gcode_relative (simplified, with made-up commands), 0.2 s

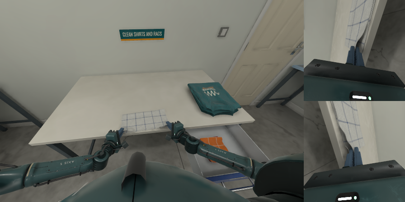R 477 -160 822, 87 29 -39, 41 0 91, 3. L 464 134 821, 88 -27 -39, -41 -1 -91, 3. Base. Head -7 43. Camera 112 -10 1380, 73 -9 -68, -12 -99 0

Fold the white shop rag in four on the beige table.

T1 G91 G1 X-0.1 Y-0.4 Z2.2 A0.0 B0.0 C0.0 S13.2
T2 G91 G1 X0.2 Y0.3 Z2.3 A0.0 B0.0 C0.0 S13.2
